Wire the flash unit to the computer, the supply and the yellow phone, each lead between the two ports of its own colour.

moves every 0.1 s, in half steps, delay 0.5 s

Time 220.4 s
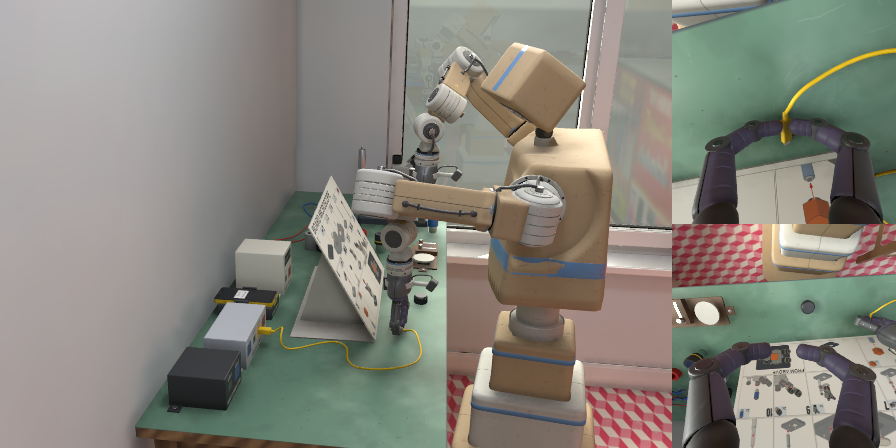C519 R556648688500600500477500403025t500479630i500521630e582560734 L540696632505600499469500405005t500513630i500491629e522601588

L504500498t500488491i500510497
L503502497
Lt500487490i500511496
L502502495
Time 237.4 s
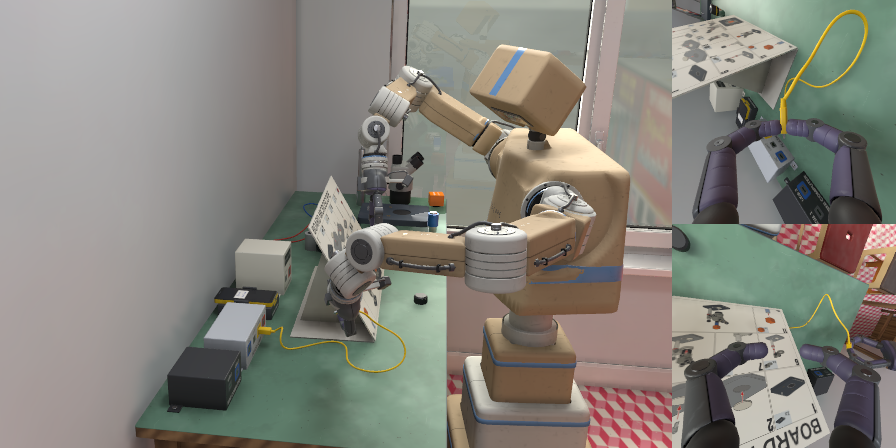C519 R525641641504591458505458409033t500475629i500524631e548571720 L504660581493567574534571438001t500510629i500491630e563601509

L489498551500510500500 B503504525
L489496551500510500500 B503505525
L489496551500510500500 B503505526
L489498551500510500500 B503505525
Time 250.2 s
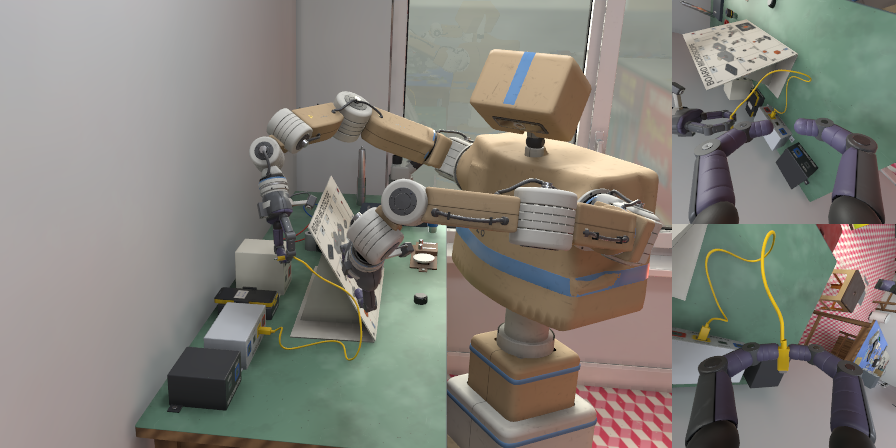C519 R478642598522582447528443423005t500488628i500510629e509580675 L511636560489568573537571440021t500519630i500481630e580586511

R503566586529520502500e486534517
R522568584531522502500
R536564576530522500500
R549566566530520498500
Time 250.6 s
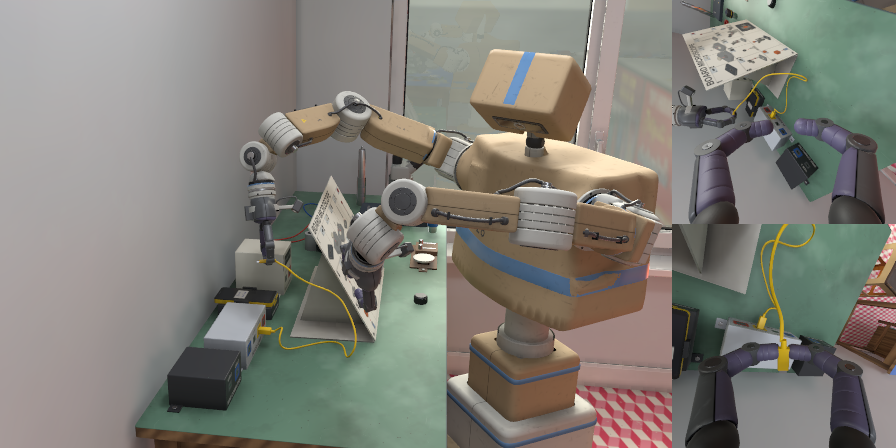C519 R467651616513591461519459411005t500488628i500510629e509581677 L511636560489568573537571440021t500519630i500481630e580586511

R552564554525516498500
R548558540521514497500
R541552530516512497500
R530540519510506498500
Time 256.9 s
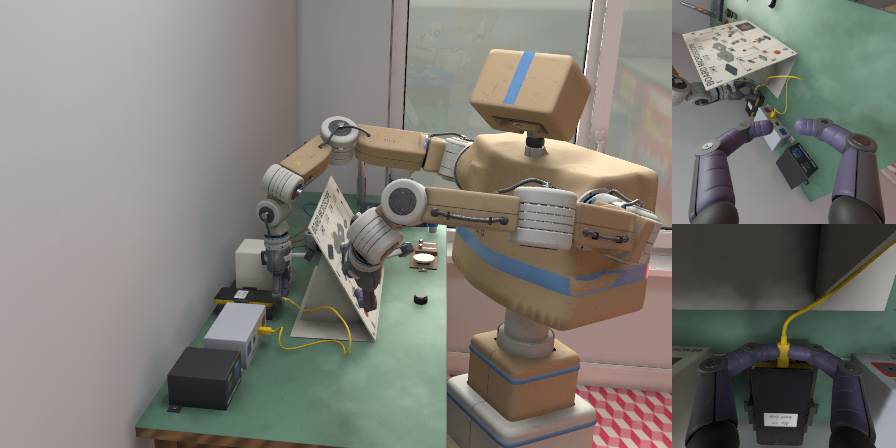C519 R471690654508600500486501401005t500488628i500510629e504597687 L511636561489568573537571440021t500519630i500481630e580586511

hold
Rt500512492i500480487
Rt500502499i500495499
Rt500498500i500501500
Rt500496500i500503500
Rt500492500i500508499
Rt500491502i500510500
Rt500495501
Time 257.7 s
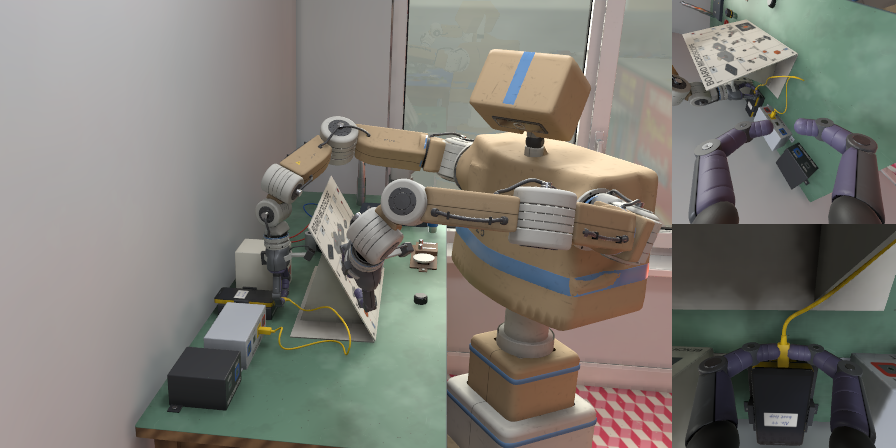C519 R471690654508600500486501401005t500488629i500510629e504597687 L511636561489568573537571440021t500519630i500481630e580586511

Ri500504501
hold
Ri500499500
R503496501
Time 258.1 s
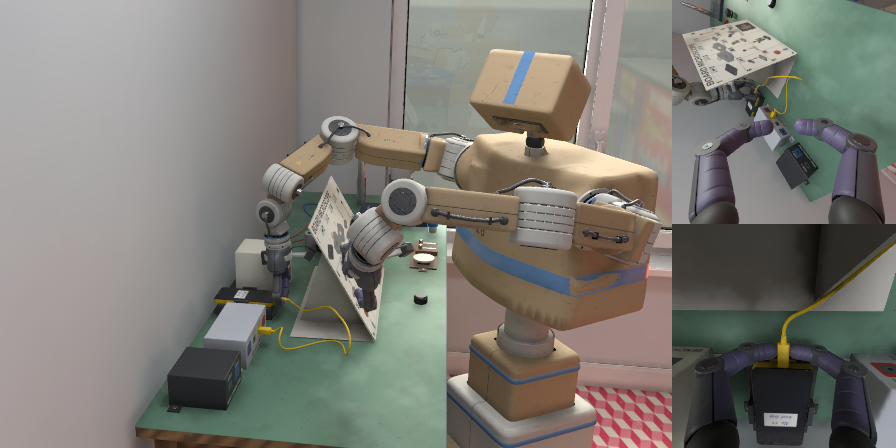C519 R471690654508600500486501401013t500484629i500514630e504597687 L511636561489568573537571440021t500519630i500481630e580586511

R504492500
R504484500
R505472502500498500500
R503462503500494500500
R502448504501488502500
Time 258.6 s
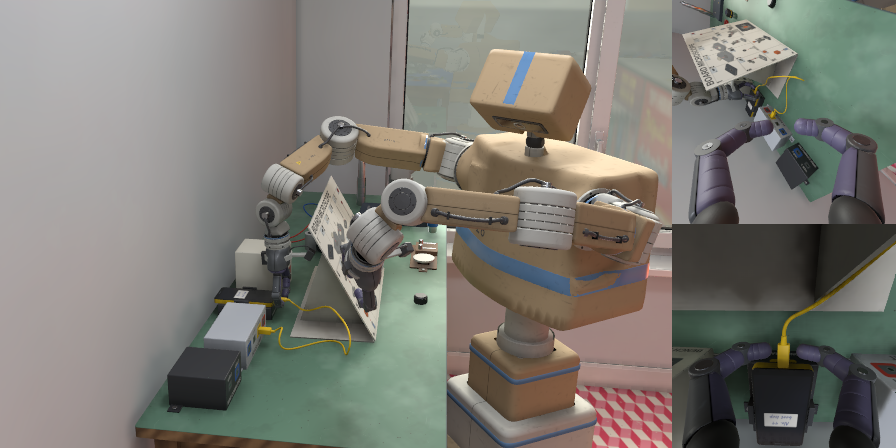C519 R471690654508600500486501401026t500479630i500521631e504597687 L511636561489568573537571440021t500519630i500481630e580586511

R501440506501482502500
R499432507499476503500
R496426511499470503500
R494424511500464504500
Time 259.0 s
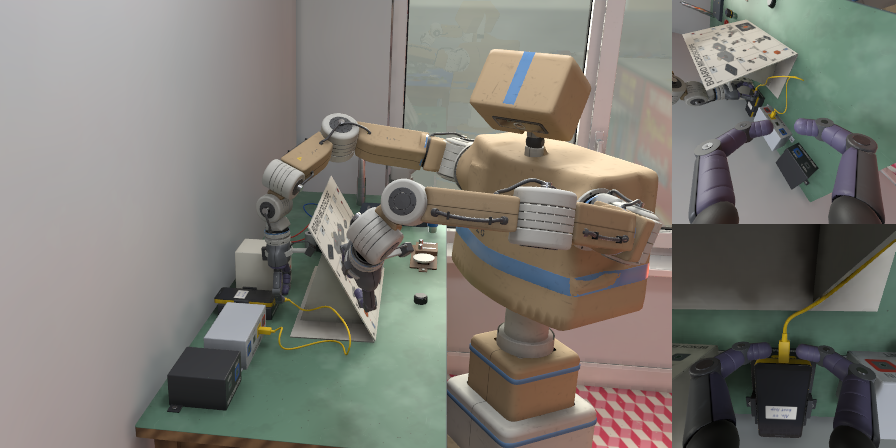C519 R471686654508600500487501401025t500479630i500520630e504596687 L511636561489568573537571440021t500519630i500481630e580586511

R493428514502462504500
R493428514499460503500
R491430515499458503500
R491432515500458504500e520458485
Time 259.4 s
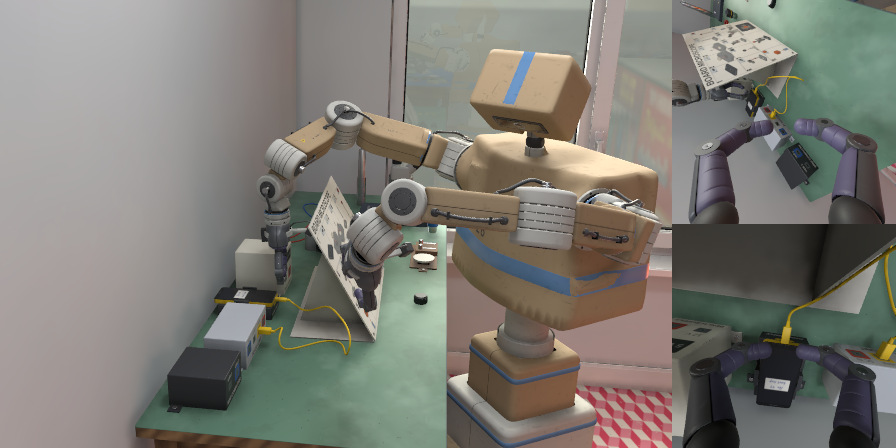C519 R471676655506600501499501400025t500479630i500520630e506588689 L511636561489568573537571440021t500519630i500481630e580586511

R492438512500462504500e519462483
R494446511499466503500e517470484
R496456511498472501500e511484484
R499470507498482501500e507490486
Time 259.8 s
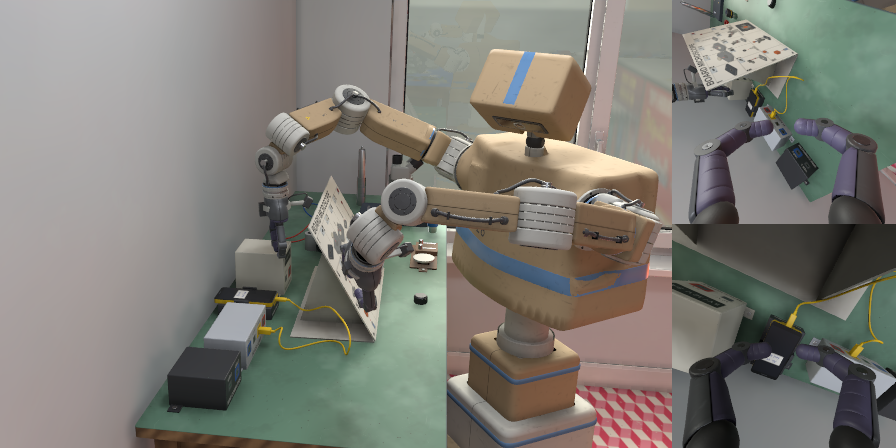C519 R468659658503600501530500405025t500479630i500520630e509579689 L511636561489568573537571440021t500519630i500481630e580586511

R502482504501490502500
R503490501501494502500
R504496500500498500500
hold
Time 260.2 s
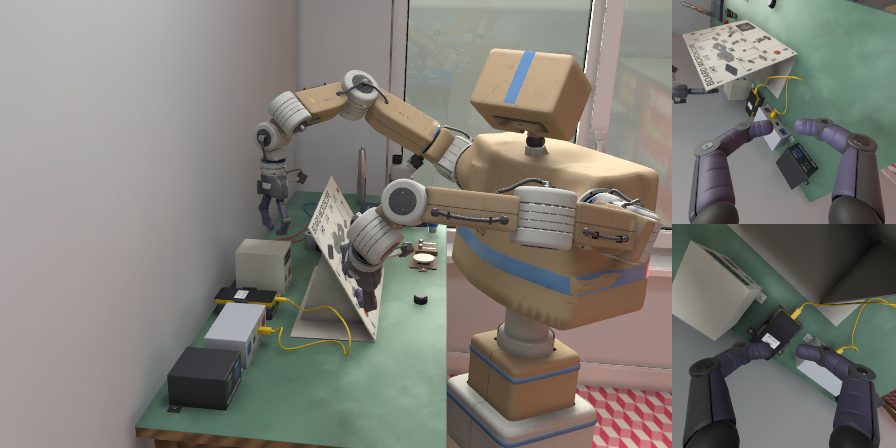C519 R466647660500600501554500416025t500479630i500520630e513570688 L511636561489568573537571440021t500519630i500481630e580586511

hold
hold
hold
Rt500496504i500504504
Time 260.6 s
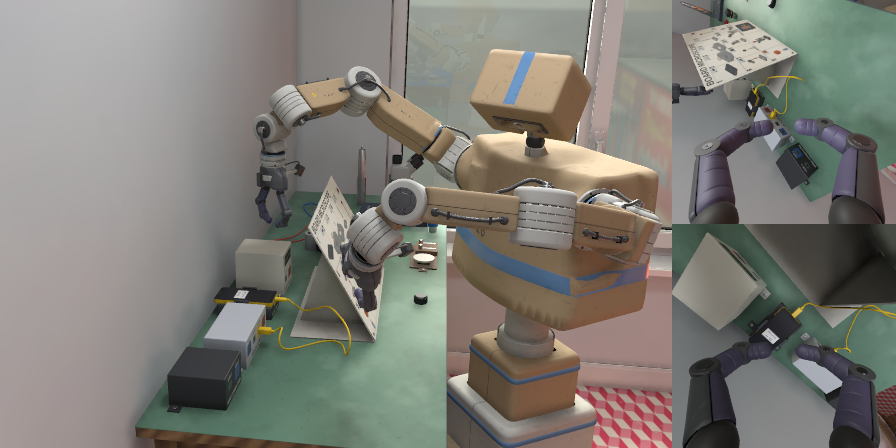C519 R465643661500600500561500421025t500479630i500520630e515568687 L511636561489568573537571440021t500519630i500481630e580586511

Rt500483514i500519514
Rt500467517i500538517
Rt500457512i500543512
Rt500466504i500536503
Rt500477499i500521499
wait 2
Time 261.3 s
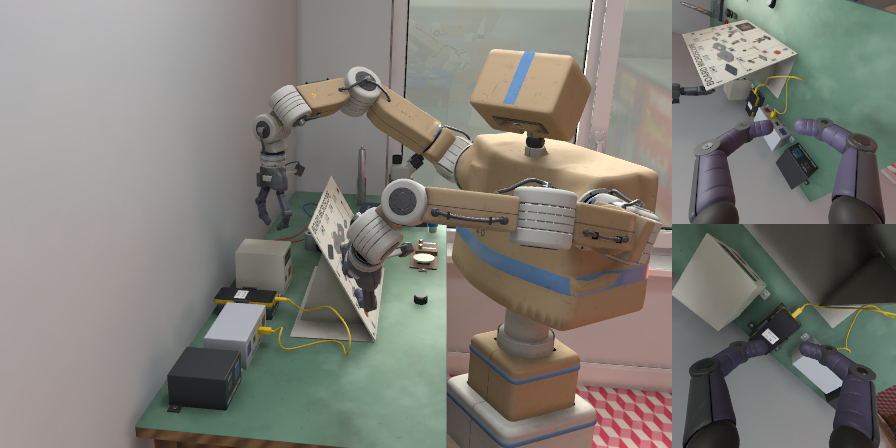C519 R465643661500600500560500420044t500469639i500530639e515568687 L511636561489568573537571440021t500519630i500481630e580586511

Ri500501500
Lt500505505i500496505
Lt500519514i500481514
Lt500539518i500461518
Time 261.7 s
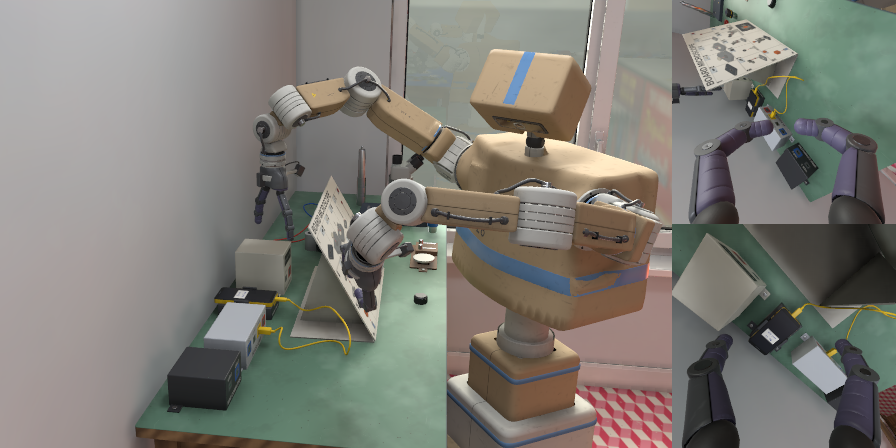C519 R465643661500600500560500420123t500430647i500570647e515568687 L511636561489568573537571440021t500519630i500481630e580586511

Lt500544512i500456512
Lt500534504i500462503
Lt500521498i500478498
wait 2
R502498505500496500500t500503500i500496500 L504494500499500503500t500498499i500502499
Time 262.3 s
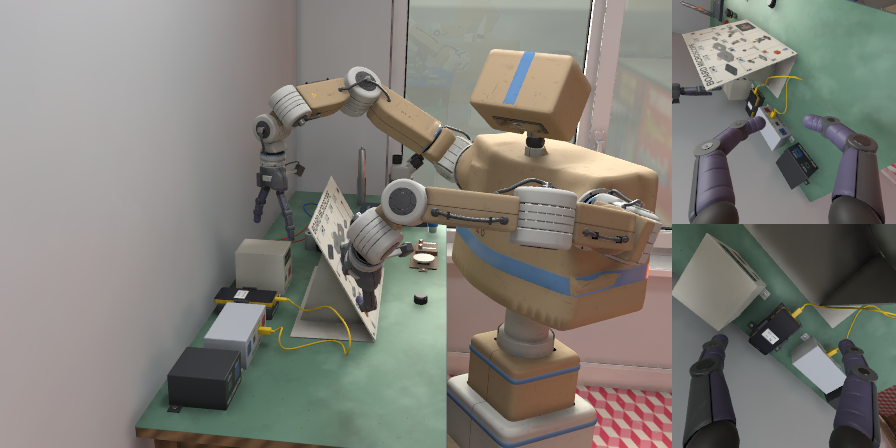C519 R465643661500600500560500420126t500425646i500574647e515568687 L511636561489568573537571440041t500530639i500471640e580586511

R502498510500490500500t500511500i500489500 L509492500500498504500t500496501i500506502
R503498516500480500500t500512500i500488500 L513488501499498507500t500496500i500504500
R503498521500472500500t500510499i500489499 L517484499499498512500t500489500i500510500
R500496526500468500500t500507499i500489499 L519476498496496517500i500509499
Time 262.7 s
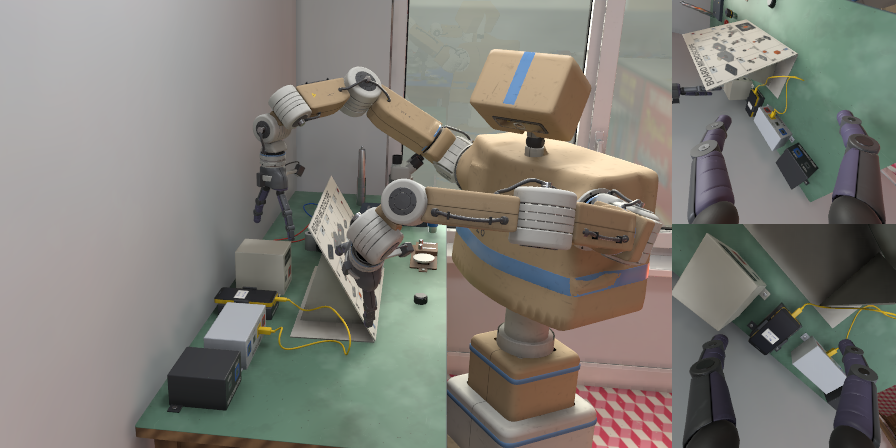C519 R465643661500600500560500420126t500425646i500574647e515568687 L511636561489568573537571440126t500573647i500427647e580586511

R499496529500468500500t500506500i500489500 L521474497497494519500t500491499i500510499
R501498528501468502500t500506500i500488500 L523472498497494519500t500494499i500510499
R502498525501470502500t500506500i500487500 L523474498497496519500t500495500i500511500
R502498519500478500500t500507500i500488500 L522476499499496518500t500494500i500512500
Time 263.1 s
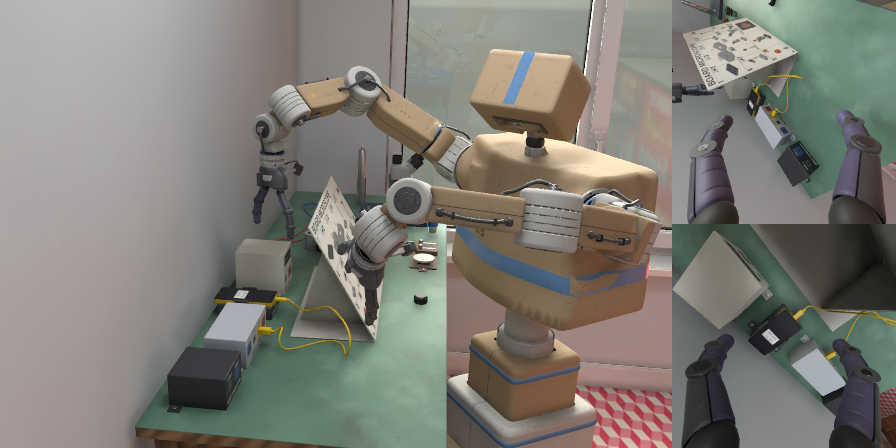C519 R465644662500600500564500423118t500432647i500567647e515568688 L511636561487568573536571440124t500571647i500430647e582586508

R501498513500486500500t500508500i500488500 L517480499499496513500t500493500i500512500
R502498505500494500500t500508500i500488500 L513486499501498508500t500492500i500512500
Rt500508500i500488500 L508490499501498506500t500492500i500512500
Rt500508500i500488500 Lt500492500i500512500
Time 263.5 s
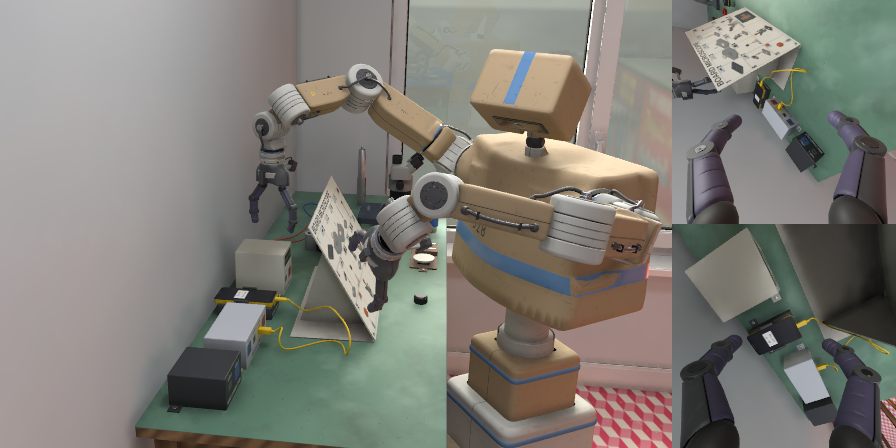C519 R464644668500600500582500443092t500443646i500552647e516567692 L515631560475567570529574439099t500559646i500443647e591587501

Rt500508500i500488500 Lt500493500i500512500
Rt500511500i500488500 Lt500492500i500512500
Rt500512500i500490500 Lt500492500i500505500
Rt500512500i500495500 Lt500488500i500505500
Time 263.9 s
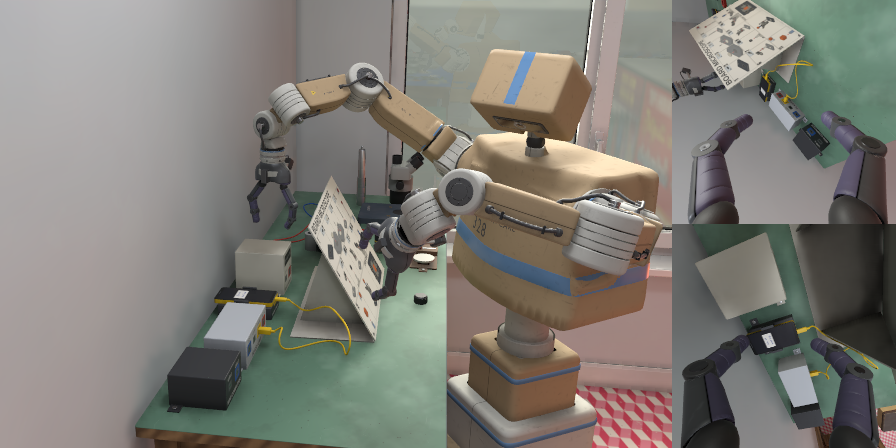C519 R464644671500600500588500453072t500451646i500540647e516566693 L518627560467565569523576439081t500552646i500455647e597588496

Rt500512500i500496500 Lt500488500 B499498499
Rt500512500i500498500 Lt500497500i500505499 B496491495
Rt500508498i500486496 Lt500488496i500522493 B491480490
Rt500503500i500499500 Lt500496499i500505499 B486469484
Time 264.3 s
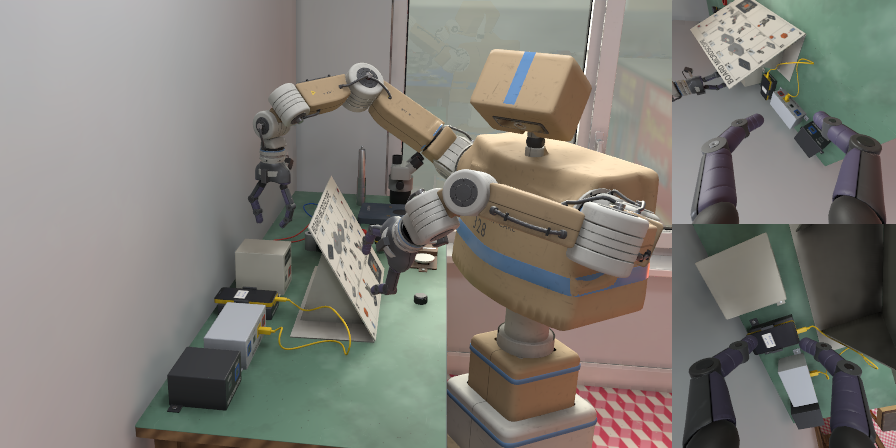C519 R464644671500600500588500453046t500462646i500524647e516566693 L518626559465564569522577440055t500542646i500470647e598588495

Rt500502500 Lt500485496i500517494 B481460479
Lt500501502i500489503 B477454475
L503498501 B474448472
B473445471
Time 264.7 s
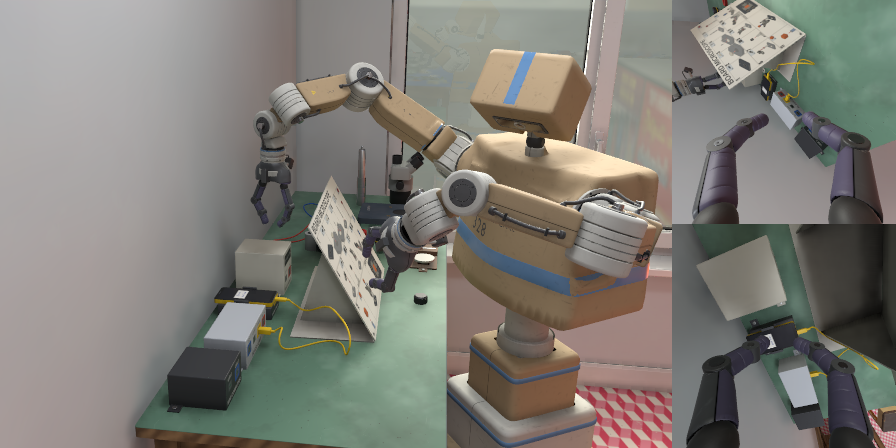C519 R464643672500600500588500453027t500475646i500519647e517566695 L518627560465564569522577440039t500530646i500474647e598588497

Ri500501500 B474445471
B475448472
R502498499 B477453475
B481460479
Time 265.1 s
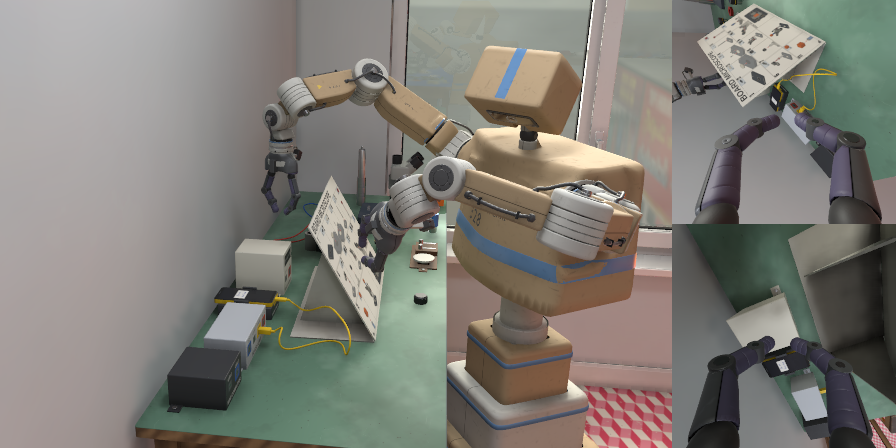C519 R468644699500600500585500447018t500482646i500516646e522566718 L515626584470564571518577438014t500519644i500488643e591588515

B485469484
B491480489
B496491495
hold
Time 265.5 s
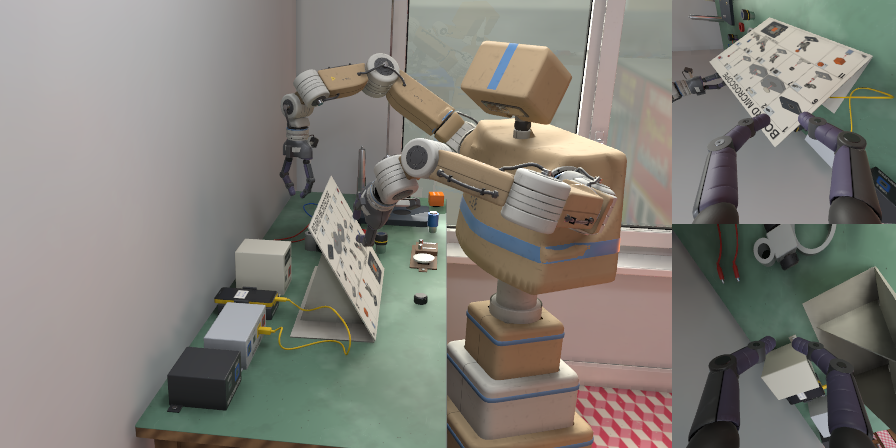C519 R476643732500600500581500441018t500482646i500517646e531566750 L514626614475564573513577437032t500525646i500476646e583588542

hold
hold
hold
hold
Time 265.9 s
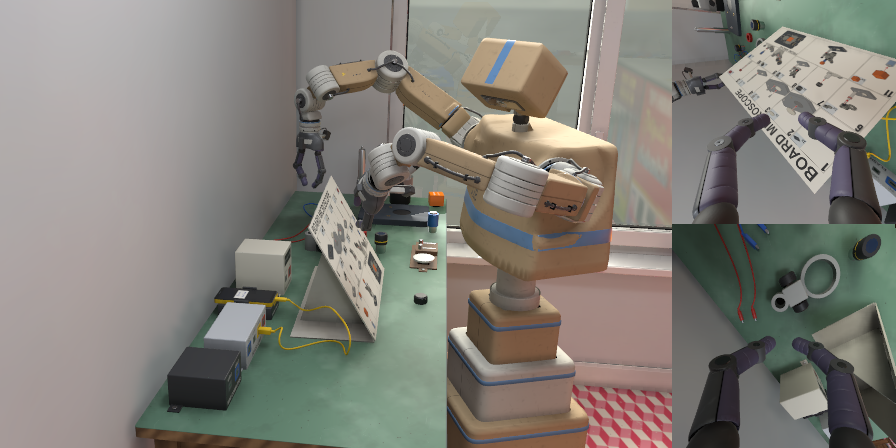C519 R483644758500600500577500437019t500482646i500517646e538566769 L514626638479564574510576436032t500525646i500476646e580588559

hold
hold
R505502507500496500500
R507510516501490502500
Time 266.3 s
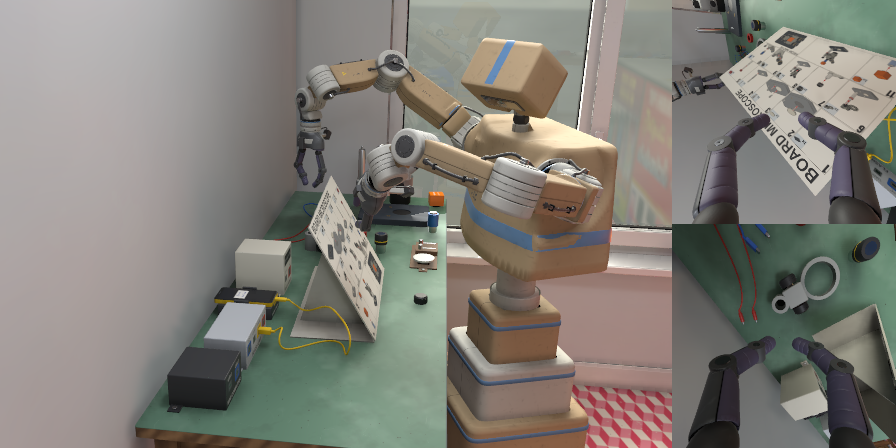C519 R483643758500600500577500436019t500482646i500517646e539566769 L514627638479564574510577437032t500525646i500476646e580588559

R507518530499482503500
R510526542500472504500
R513540560498462505500
R514548572497456508500
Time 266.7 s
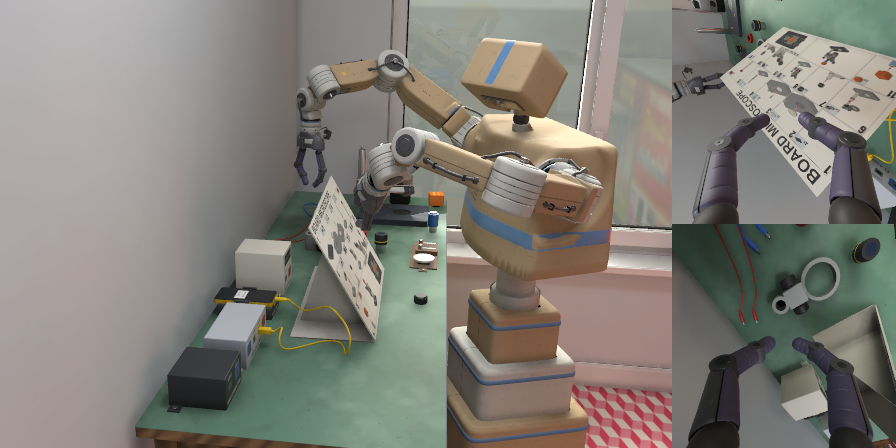C519 R483643758500600500577500436019t500482646i500517646e539566769 L514626638479564574510577436032t500525646i500476646e580588559

R515556583497448508500
R516564591497442508500
R517570589497442508500e518566571
R516570580496448506500e515570559
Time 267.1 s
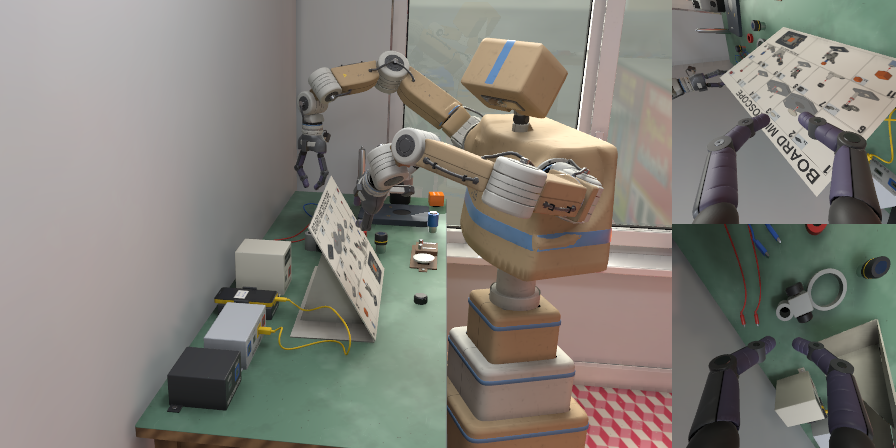C519 R484648764498600500585501447019t500482646i500517646e540568776 L514626638479564574510577437032t500525646i500476646e580588559

R513562564498458505500e509562540
R510558552498464505500e502554525
R509546535497474503500e500542515
R507536521499484503500e496530506
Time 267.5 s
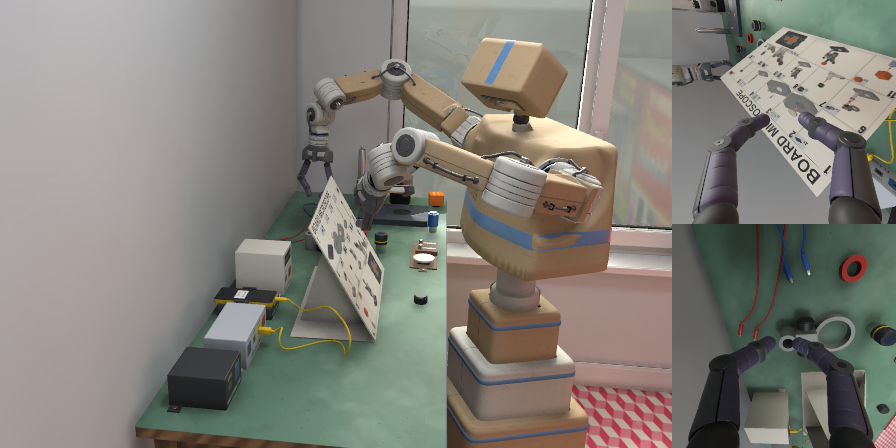C519 R487660780494600496598505481019t500482646i500517646e544576792 L514626638479564574510577437032t500525646i500476646e580588559

R505524511e494524501
R503512501e492518497
R504504498500500500500
R504500498
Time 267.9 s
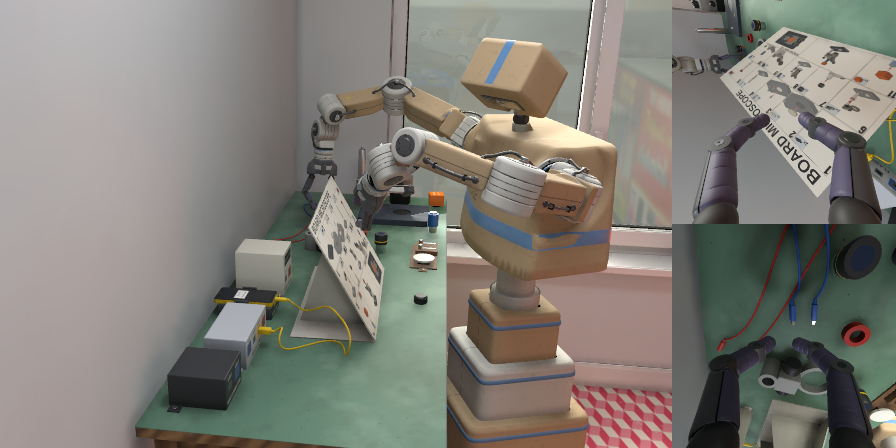C519 R489674795493599491599509513019t500482646i500517646e547590802 L514626638479564574510577436032t500525646i500476646e580588559

hold
hold
hold
hold
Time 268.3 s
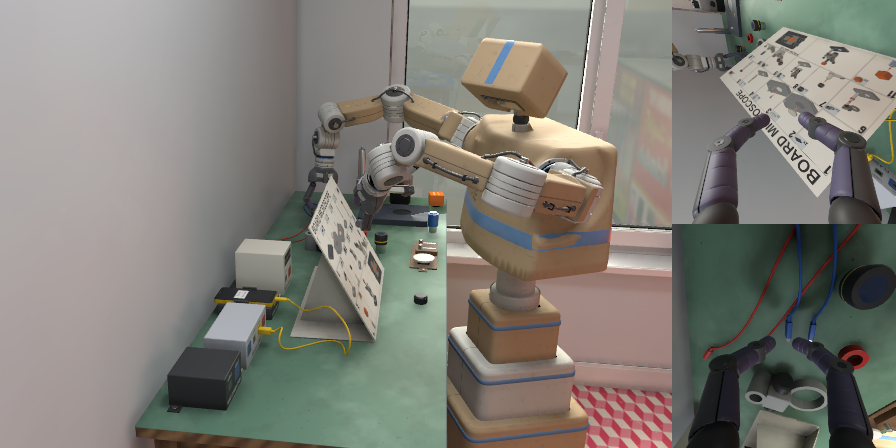C519 R489681798493599490597509520019t500482646i500517646e547595804 L514626638479564574510577436032t500525646i500476646e580588559

hold
R503494497
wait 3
R504504494501500502500
R505512491499500503500
R509522490500500504500e507522510
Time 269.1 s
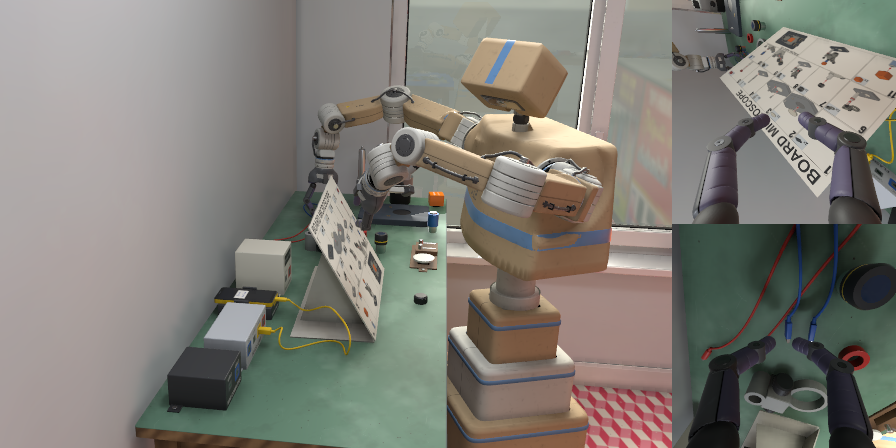C519 R489681798493599489597509520019t500482646i500517646e547595804 L514626638479564574510577436032t500525646i500476646e580588559

R510532487500500504500e508530514
R507534490500500504500e504528509
R504532494e496522502
R505524496
R503512497
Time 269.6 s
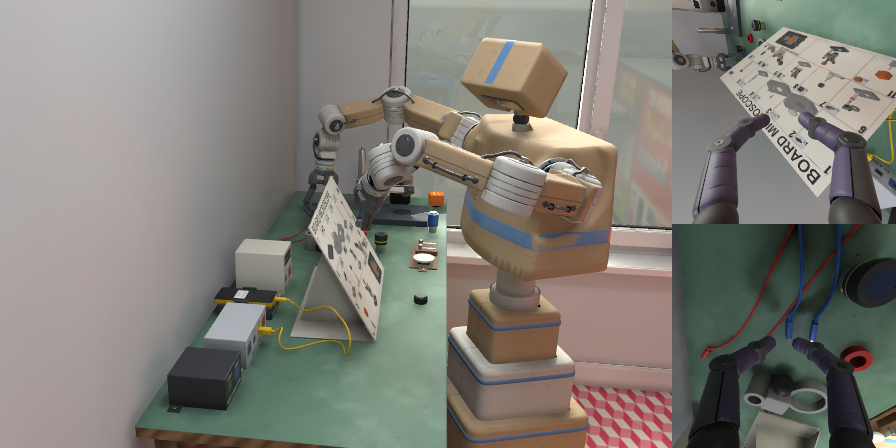C519 R490683797492599489597510520019t500482646i500517646e548596805 L514626638479564574510577436032t500525646i500476646e580588559

R504504498
hold
Ri500502501
Rt500505500i500497501
